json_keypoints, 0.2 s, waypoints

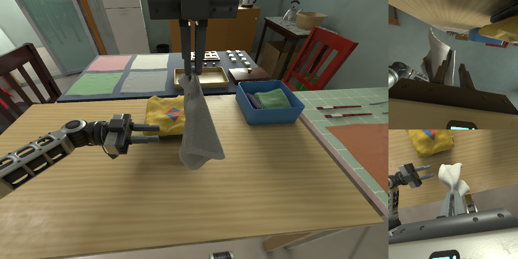R 385 -33 1117, 3 0 -100, -2 -100 0, 7. L 440 75 899, -2 -100 -8, 99 -3 10, 29. Base. Head -6 46. Camera 120 -8 1233, 69 -7 -72, -10 -99 0
{"right": {"points": [380.9, -32.9, 1236.6, 385.0, -19.6, 1116.7, 384.3, -46.4, 1116.7]}, "left": {"points": [442.3, 194.3, 909.7, 463.9, 74.1, 902.0, 415.5, 75.5, 897.0]}, "base": [0.0, 0.0, 0.000], "head": [-0.101, 0.798]}

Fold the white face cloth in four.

{"right": {"points": [381.0, -33.3, 1236.9, 385.0, -20.6, 1117.0, 384.5, -46.1, 1116.9]}, "left": {"points": [450.0, 181.7, 905.2, 471.7, 61.3, 900.8, 423.2, 62.6, 895.5]}, "base": [0.1, 0.1, 0.001], "head": [-0.113, 0.798]}
